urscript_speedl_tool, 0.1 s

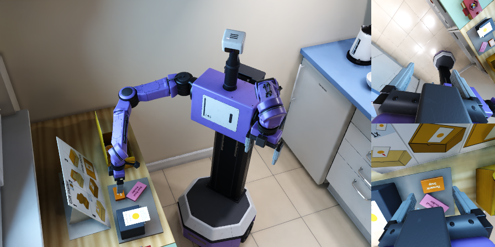R -290 1528 1182, -10 100 -3, -30 0 96, 94. L 296 1017 927, 0 100 0, -84 0 54, 94. Base. Camera 1629, 2 69 73, 100 -3 0

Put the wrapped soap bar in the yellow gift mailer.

speedl(in_tool([-0.018, -0.006, 0.160, 0.00, 0.00, -0.04]), a=5) # right
rq_move(0) # right
speedl(in_tool([0.000, 0.000, 0.000, 0.00, 0.00, 0.00]), a=5) # left
rq_move(0) # left
set_base([0.000, 0.000, 0.00])
